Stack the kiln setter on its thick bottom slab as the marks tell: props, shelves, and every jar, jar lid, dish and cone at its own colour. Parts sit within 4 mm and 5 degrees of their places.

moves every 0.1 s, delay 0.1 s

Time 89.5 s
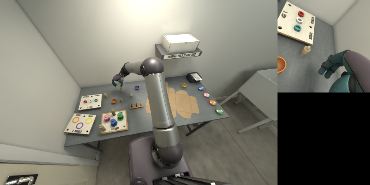C551 R450662400500600500403500522038t515520624i524573625m506574626r490540566l479540559e512563328

R506513524
hold
R501501502501501500500
R501500499
hold
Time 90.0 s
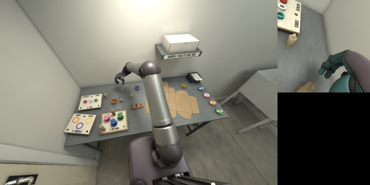C551 R452666409500600500405500532038t515520624i524573625m506574626r490540566l479540559e511570333

hold
R501507499
R501516499
R501526498e497514508
R501530498e498516509
R501530498e498516509
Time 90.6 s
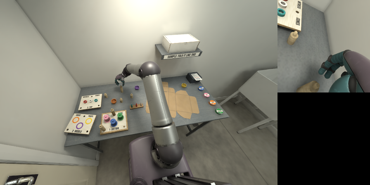C551 R452671409500600500405500532038t515520624i524573625m506574626r490540566l479540559e511573335

R501525498e500515509
R502516499e500510506
Re500506503
hold
hold
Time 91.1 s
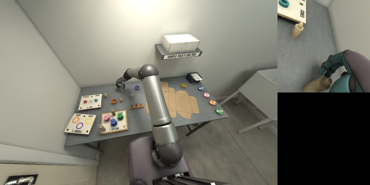C551 R452680408500600500405500532038t515520624i524573625m506574626r490540566l479540559e510578337

hold
hold
Rt500505500i500496500m500494499
hold
Rt500505500i500496500m500495500
Rt500504500i500496500m500496500
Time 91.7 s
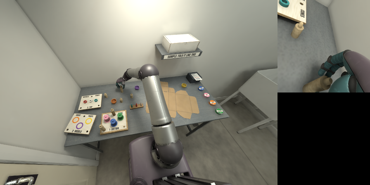C551 R452680408500600500405500532029t515525624i524569625m506569625r490540566l479540559e510578337

Rt500504500i500496500m500496500
Rt500504500i500496500m500495500
Rt500504500i500496500m500496500
Rt500499500i499496500m500501500
Rt500501499i499500500m500499499
Rt501507498i499499499m500496498r500500499
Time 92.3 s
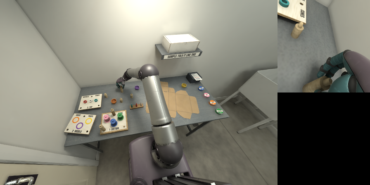C551 R452680408500600500405500532021t515528625i524564625m506564625r490540566l479540559e510578337

Rt501512497i499497499m500494498r500500497l500500497
Rm500495499l501500497
R501492497501499501500i500496499r500500497
R501479494501498501500r500500497l501501498
R503467483500495500500i500495499m500494498l500500498
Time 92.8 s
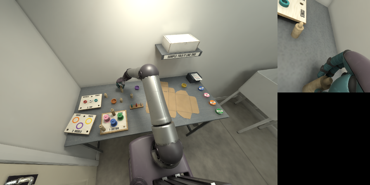C551 R452679408500600500405500531019t515530624i524564625m506564625r490540563l479540556e511576337

R506459467500491500500r500500497l500500498
R509460452500487500500t500511497r500501497l500500498
R511463444500485500500t501513497i499495498m500493497l500501498
R512468439499483500500i499494498r500501498l500501498e516461470
R511472437499482500500r500501498l500501498
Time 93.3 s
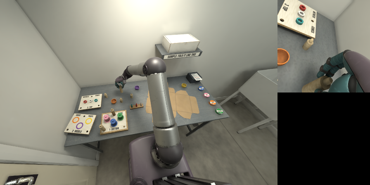C551 R454665395500600501402500519019t515530624i524564625m506564625r490540559l478540553e516563329

R511475436499481500500t501513496
R511478435499480500500r500501499l500501499
R512480434500479500500
R512482433499479500500
R512485433499479500500r499501499
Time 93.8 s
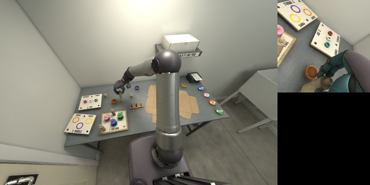C551 R458656368500600501400500491018t515530624i524563625m506564625r490542557l478542551e523549316

R512488433499479500500
R512492432499479500500
R512495432500479500500e504484468
R513501432500480500500
R512507433500481500500
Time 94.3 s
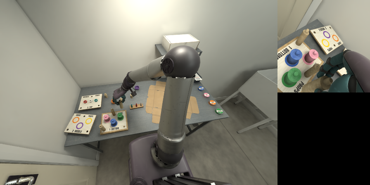C551 R463651341500600500407500462018t515530624i524563625m506564625r489542556l478542551e527540302

R511518437499483500500
R510531444499484500500
R508540457499487500500
R506542472499489500500
R503534486500493500500
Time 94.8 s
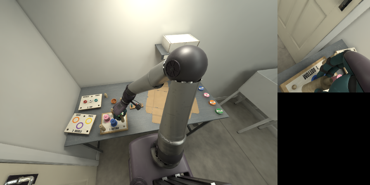C551 R467660316500600500420500440018t515530624i524563625m506564625r489542556l478542551e527539299

R502520495
hold
hold
R501499499
hold
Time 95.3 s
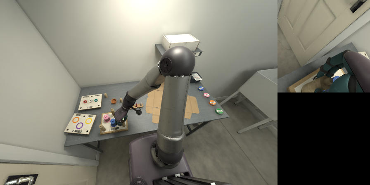C551 R468669312500600500424500435018t515530624i524563625m506564625r489542556l478542551e526543307

hold
hold
R501506499
R501512499500500501500
R501516499
R502514499
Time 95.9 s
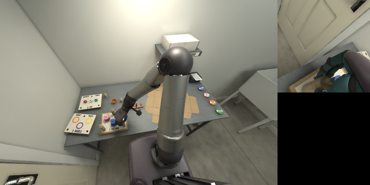C551 R468671312499600500424500436018t515530624i524563625m506564625r489542556l478542551e526544309

R502508499501500501500
hold
R501500499
hold
hold
hold
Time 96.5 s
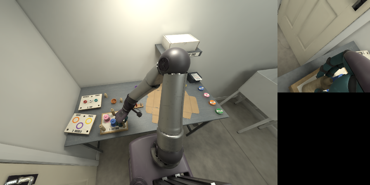C551 R468674312498600501424499436018t515530624i524563625m506564625r489542556l478542551e526546312

Rt500509498i499496499m500494498
Rt500503499i500499499m500498499
Rt500499500i500501500m500501500
Rt500497500i500503500m500503500
Rt500496500i500505500m500505500
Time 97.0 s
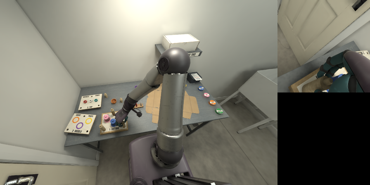C551 R468674312498600501424499435022t515528624i524565625m506565625r489542556l478542551e526546312

Rt500495500i500506500m500506500r500500503l501498503
Rt500497500i500503500m500504500r500499504l500499503
Rr501498507l500499504
R501497499r500500504
R501485499r500500503l501498504
